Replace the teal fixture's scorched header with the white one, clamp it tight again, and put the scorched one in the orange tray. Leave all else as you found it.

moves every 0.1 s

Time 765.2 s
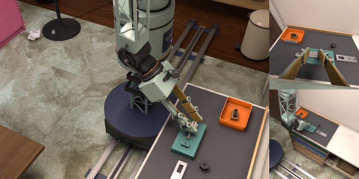C546 R555727429562572469456500410046e502547447

R498474495500505500500
R496468488500511500506
R493473481500519500500
R491482474500526500500
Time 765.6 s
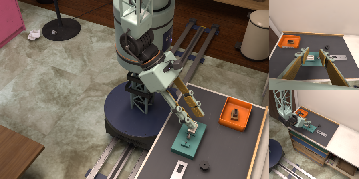C546 R553715424556572460442501419052e506535457

R490492471499529500500
R489497471499529501500
R489501470499529501500
R489504471499530501500
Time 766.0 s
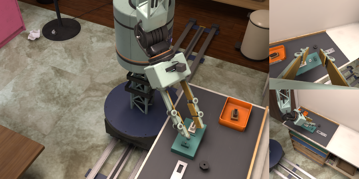C546 R549712411537572442414502449052e518533458

R489507472498531502500
R489509472498531503500
R489511471499531503500
R489512471499530503500
